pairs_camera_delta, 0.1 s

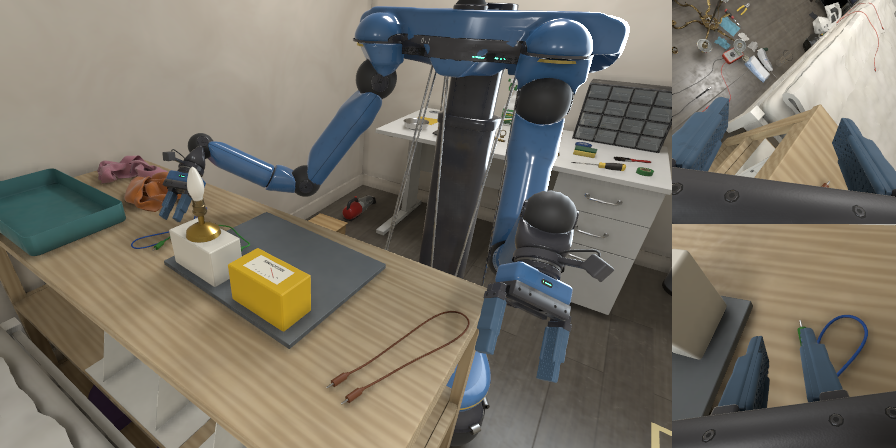R -444 -24 1059, -24 90 -36, -96 -18 21, 31. L 246 182 534, -36 88 -31, -89 -42 -17, 94. Base. Camera 590, 2 -87 -49

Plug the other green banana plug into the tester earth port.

R: position x=-23 y=+3 z=+1 rotation rx=-1.3 ry=-1.0 rz=-2.4 | L: position x=+0 y=+0 z=+0 | base forward=+0 left=+0 turn_left=+0.0
